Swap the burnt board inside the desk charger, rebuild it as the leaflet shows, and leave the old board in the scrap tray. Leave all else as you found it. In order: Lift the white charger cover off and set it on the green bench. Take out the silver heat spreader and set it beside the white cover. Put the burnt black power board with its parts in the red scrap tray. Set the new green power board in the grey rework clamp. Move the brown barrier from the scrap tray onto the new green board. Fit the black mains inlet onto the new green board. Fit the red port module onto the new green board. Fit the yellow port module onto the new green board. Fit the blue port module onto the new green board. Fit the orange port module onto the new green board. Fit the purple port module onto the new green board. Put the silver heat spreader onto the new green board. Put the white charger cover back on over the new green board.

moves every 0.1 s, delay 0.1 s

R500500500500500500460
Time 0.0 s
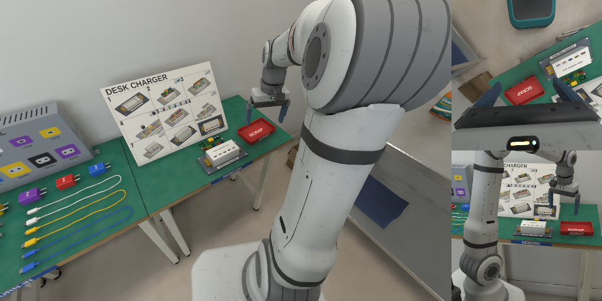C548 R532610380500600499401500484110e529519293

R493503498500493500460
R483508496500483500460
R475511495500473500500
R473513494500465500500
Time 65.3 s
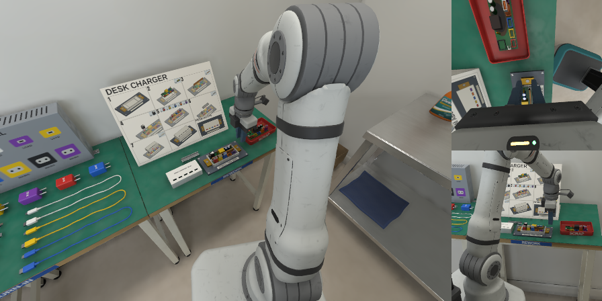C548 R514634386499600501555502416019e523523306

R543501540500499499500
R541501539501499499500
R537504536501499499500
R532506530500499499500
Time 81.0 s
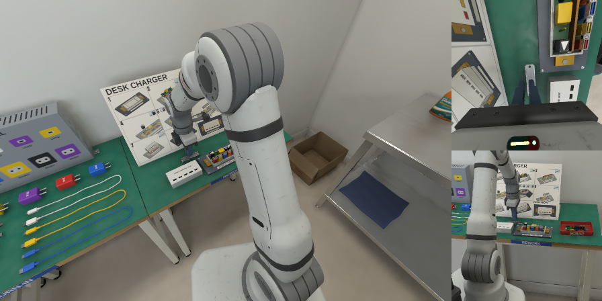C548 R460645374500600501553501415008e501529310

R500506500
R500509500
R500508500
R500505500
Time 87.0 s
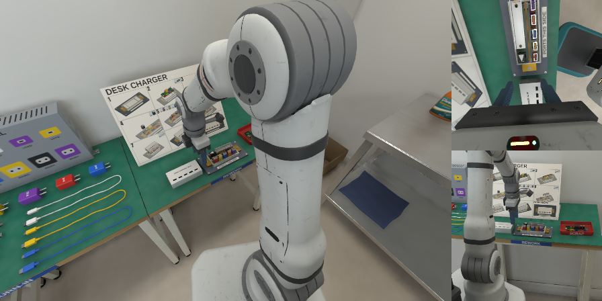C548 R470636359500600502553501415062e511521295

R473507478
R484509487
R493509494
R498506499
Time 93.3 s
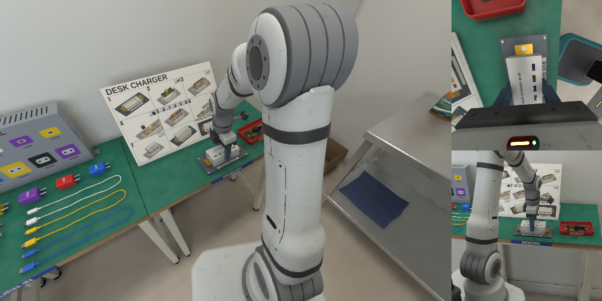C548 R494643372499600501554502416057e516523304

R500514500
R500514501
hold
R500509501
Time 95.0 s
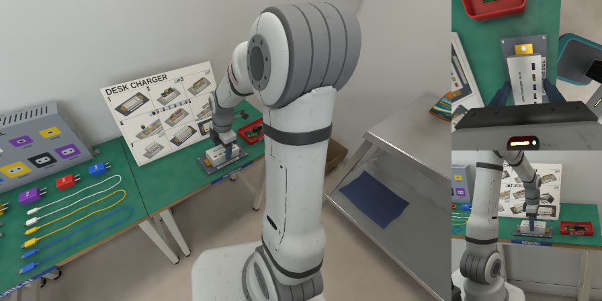C548 R494641372499600501554501416069e517523303

R501468499
R501468499
R501472499
R500480500
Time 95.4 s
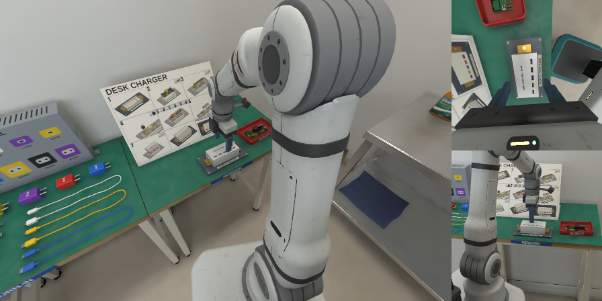C548 R494628372499600501554501416069e519520296

R500489499
R500495500
hold
hold
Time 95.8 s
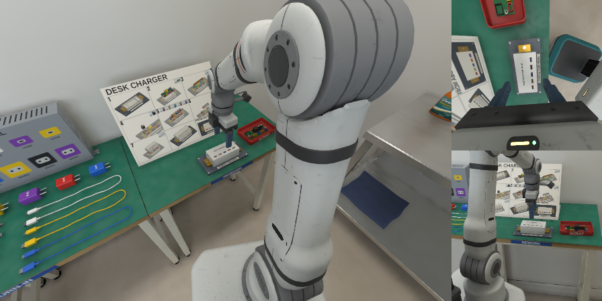C548 R494624372499600501554501416069e520519293

hold
hold
hold
hold
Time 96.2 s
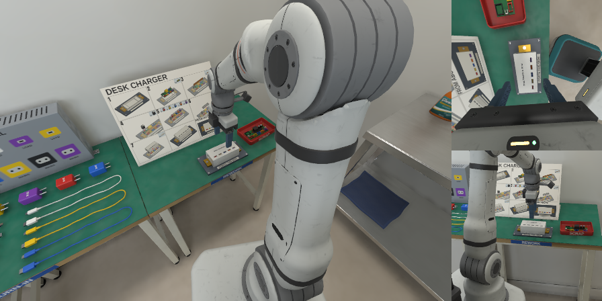C548 R494624372499600501554501416069e520519293

hold
hold
hold
hold
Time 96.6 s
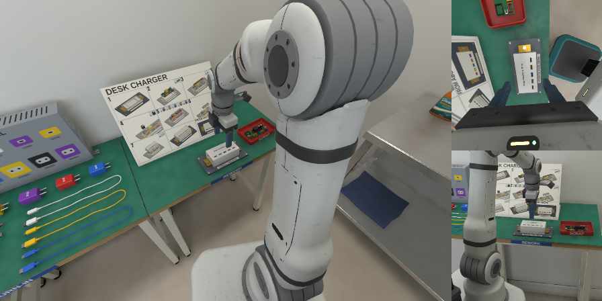C548 R494624372499600501554501416069e520519293

done
